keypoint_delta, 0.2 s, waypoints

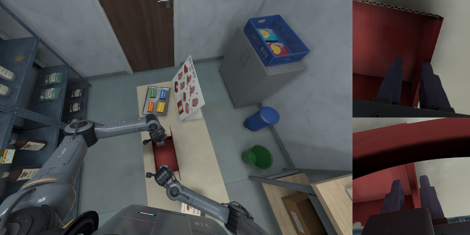R -63 836 -56, -1 100 1, 21 1 -98, 25. L -104 835 150, 0 100 1, -21 -1 98, 26. Base. Head 9 69. Camera 917, 0 93 36, 100 0 0

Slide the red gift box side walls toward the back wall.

R498483512500500499500500499 L499506500500501502502500493 B500500500 E500500
